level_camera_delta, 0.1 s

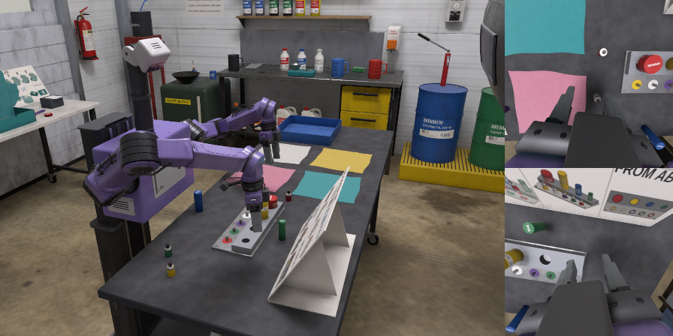R 3 674 1114, 9 100 0, -1 0 -100, 50. L 72 657 1602, 13 99 -11, -53 -2 -85, 53. Base. Camera 817, -1 40 92, 100 2 0

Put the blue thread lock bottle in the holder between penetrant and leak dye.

R517502526500500503498 L501510571503487504496
